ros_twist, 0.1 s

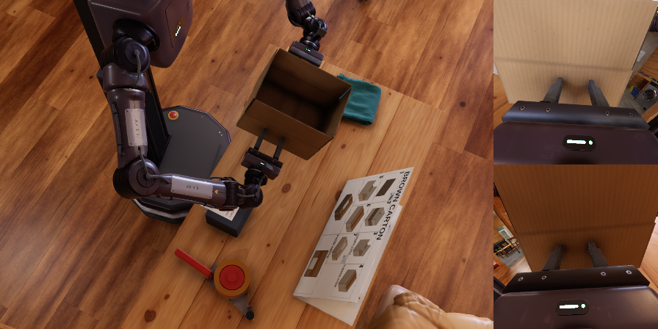R 456 -157 183, 7 100 0, 96 -7 -29, 50. L 472 63 184, -7 -100 0, -96 7 29, 50. Base. Camera 593 -910 1624, -12 40 -91, 96 28 0

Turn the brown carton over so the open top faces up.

right_twist: {linear: {x: 0.004, y: 0.003, z: -0.038}, angular: {x: -0.03, y: -0.29, z: -0.02}}
right_gripper: {position: 0.050}
left_twist: {linear: {x: -0.003, y: 0.003, z: -0.031}, angular: {x: -0.02, y: -0.29, z: -0.02}}
left_gripper: {position: 0.050}
cmd_vel: {linear: {x: 0.000, y: 0.000}, angular: {z: 0.00}}
